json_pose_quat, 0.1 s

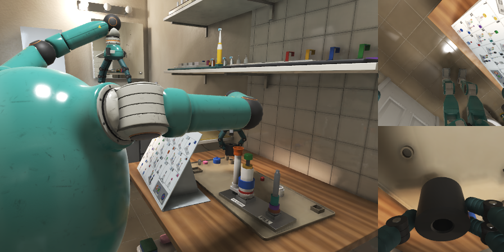R 661 -304 152, 32 5 -95, -20 98 -1, 46, tips 0 -31 145, 12 33 147, -12 31 146. L 492 193 442, 0 0 -100, 0 -100 0, 126, tips 0 75 145, 12 -74 147, -12 -74 147. Base. Camera -388 -502 463, 91 35 -21, 36 -93 1
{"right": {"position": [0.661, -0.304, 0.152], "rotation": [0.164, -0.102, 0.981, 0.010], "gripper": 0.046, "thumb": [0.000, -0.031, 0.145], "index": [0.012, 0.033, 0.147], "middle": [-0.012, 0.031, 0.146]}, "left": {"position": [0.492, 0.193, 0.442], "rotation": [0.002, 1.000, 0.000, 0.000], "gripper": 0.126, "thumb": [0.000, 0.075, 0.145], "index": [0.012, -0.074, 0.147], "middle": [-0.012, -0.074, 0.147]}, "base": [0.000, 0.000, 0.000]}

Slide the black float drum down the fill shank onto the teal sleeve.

{"right": {"position": [0.634, -0.327, 0.189], "rotation": [0.143, -0.072, 0.987, 0.005], "gripper": 0.031, "thumb": [0.000, -0.019, 0.142], "index": [0.012, 0.023, 0.145], "middle": [-0.012, 0.022, 0.144]}}
